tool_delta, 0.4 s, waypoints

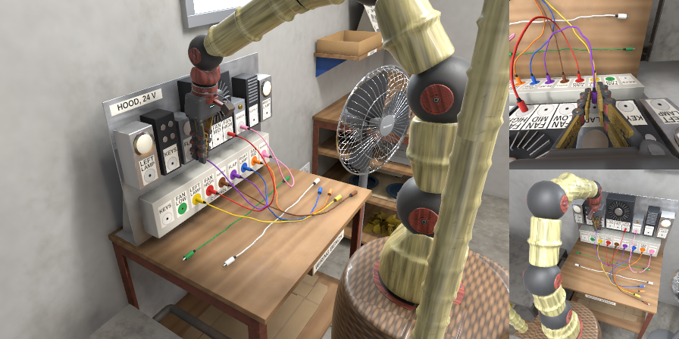R -163 443 946, -15 98 11, -59 0 -81, 11. Camera 679, -2 47 88, 100 4 0

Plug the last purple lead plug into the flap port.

R490500500500499500489
